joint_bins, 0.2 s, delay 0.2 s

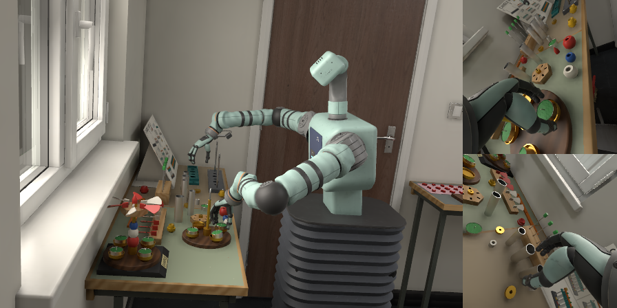R joints 33 86 -28 104 102 -58 15, 501 -384 162, 0 -1 -100, 91 43 -1, 51, tips 13 8 105, 20 71 106, 6 71 105. L joints 63 46 -77 118 52 -66 71, 415 31 46, 0 0 -100, -72 69 0, 47, tips 12 -9 105, 20 -69 105, 6 -69 106. Torso joints 241. Base. Camera 532 1634 689, -8 -97 -23, -99 6 9

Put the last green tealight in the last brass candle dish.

132 119 121 142 107 126 149 162 128 128 128 128 128 128 128 128 128 134 138 133 143 140 117 137 88 128 120 128 128 135 128 128 135 128 128 128 128 128
